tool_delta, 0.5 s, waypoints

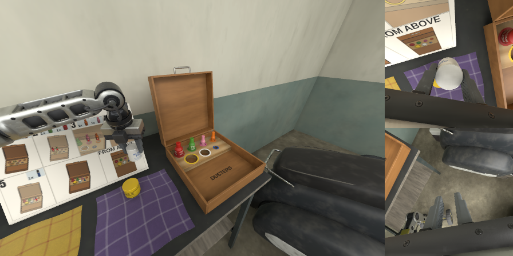R 404 186 113, 8 94 34, 97 1 -25, 22. L -215 302 363, -1 99 17, 100 0 5, 43. Base. Head 15 30. Camera 454, 0 50 86, 100 0 0

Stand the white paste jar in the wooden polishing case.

R500500500500500500500 L569681516500500500490 B500500500
